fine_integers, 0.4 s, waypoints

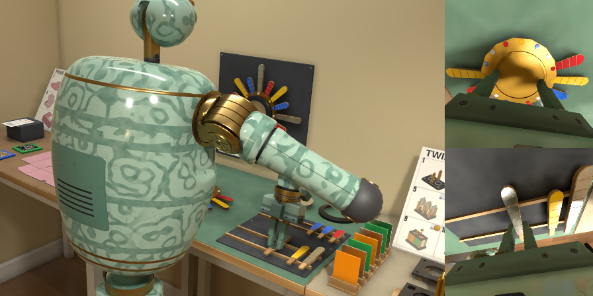R 292 -254 25, -25 0 -97, 1 -100 -1, 17. L 442 142 28, 0 1 -100, -35 -94 -1, 80. Base. Camera -728 -812 667, 76 56 -31, 60 -80 5
29238,-25356,2524,-31088,-246,4003,1678,44217,14181,2830,-30837,5591,-58,7977,0,0,0

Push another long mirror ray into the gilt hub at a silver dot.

29592,-24789,4275,-31138,181,4023,0,44187,14187,2794,-30812,5733,-51,8756,-3,1,0
